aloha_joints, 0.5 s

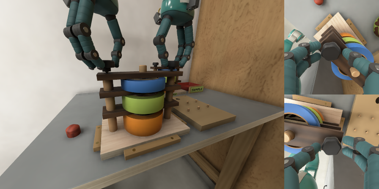R joints 106 82 -65 123 -72 94 -32, 401 -226 1015, 1 0 -100, 16 -99 0, 39, tips 0 -29 146, 12 27 147, -12 27 146. L joints 127 35 -81 96 -70 85 38, 415 -58 1014, 1 -3 -100, 65 -76 3, 38, tips 0 28 146, 12 -27 147, -12 -27 146. Torso joints 431. Base. Head -25 18. Camera 188 -39 1009, 86 -39 -32, -42 -91 0
[2.220, 0.616, -1.407, 1.676, -1.228, 1.478, 0.660, 0.30, 0.000, 0.028, 0.146, 0.012, -0.027, 0.147, -0.012, -0.027, 0.146, 1.856, 1.440, -1.142, 2.150, -1.263, 1.638, -0.567, 0.31, 0.000, -0.029, 0.146, 0.012, 0.027, 0.147, -0.012, 0.027, 0.146, 0.431, 0.000, 0.000, 0.000, -0.428, 0.323]

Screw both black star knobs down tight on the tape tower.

[2.312, 0.625, -1.540, 1.673, -1.138, 1.379, 1.780, 0.30, 0.000, 0.028, 0.145, 0.012, -0.027, 0.147, -0.012, -0.027, 0.146, 1.787, 1.427, -1.067, 2.151, -1.278, 1.665, -1.724, 0.31, 0.000, -0.030, 0.146, 0.012, 0.028, 0.147, -0.012, 0.027, 0.146, 0.432, 0.000, 0.000, 0.000, -0.429, 0.323]
